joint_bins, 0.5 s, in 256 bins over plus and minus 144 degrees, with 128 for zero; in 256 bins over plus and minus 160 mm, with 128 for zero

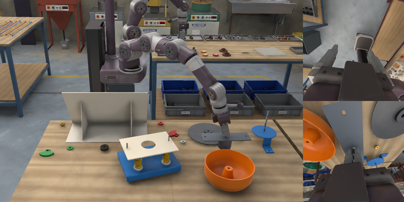R joints 46 64 14 50 20 42 120, 510 -579 134, 31 0 -95, -1 100 0, 10. L joints 19 17 0 113 0 50 -19, 400 300 333, 0 0 -100, 0 -100 0, 94. Torso joints 839. Base. Camera 96 -1803 914, 5 89 -45, 100 -4 2

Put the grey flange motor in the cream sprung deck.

133 115 132 138 130 129 120 1 128 128 128 128 128 128 128 255 128 128 128 128
